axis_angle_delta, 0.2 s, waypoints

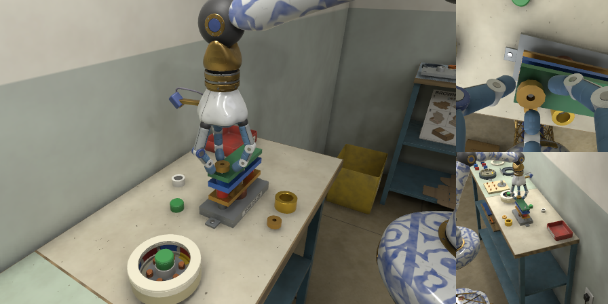R 532 166 128, 1 -1 -100, -30 -95 1, 38, tips 0 -27 147, 23 14 147, -24 14 147. Base. Camera 252 610 431, 46 -75 -47, -86 -52 0

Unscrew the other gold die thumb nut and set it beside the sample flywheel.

position: 0.0 0.0 0.0; rotation: 0.02 -0.01 -1.00 27.6; gripper: 3.7; thumb: 0.0 0.1 0.0; index: -0.1 0.0 0.0; middle: 0.0 -0.1 0.0
base: 0.0 0.0 0.0
